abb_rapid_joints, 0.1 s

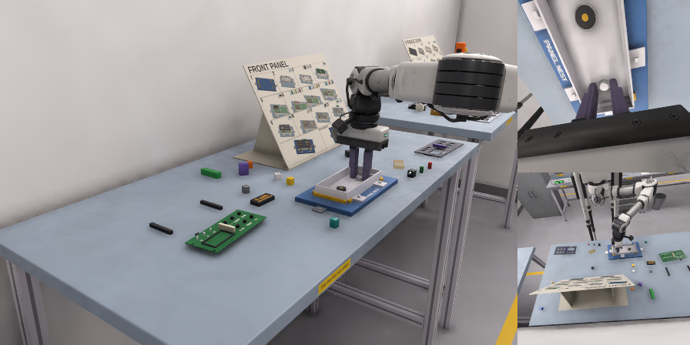R joints -79 100 93 126 84 82 44, 614 104 30, 0 0 -100, 100 -1 0, 20. Torso joints 610. Base. Camera 166 1105 416, 57 -75 -34, -80 -60 0
MoveAbsJ [-78.6,99.8,92.9,126.4,84.0,81.9,43.7], vmax, fine, tool0;
g_MoveTo 20.3;
Set_torso [610.2];
Set_base [0.0,0.0,0.0];

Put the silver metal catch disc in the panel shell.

MoveAbsJ [-79.1,101.0,90.7,126.2,81.7,82.9,44.2], vmax, fine, tool0;
g_MoveTo 20.4;
Set_base [0.1,0.0,0.0];
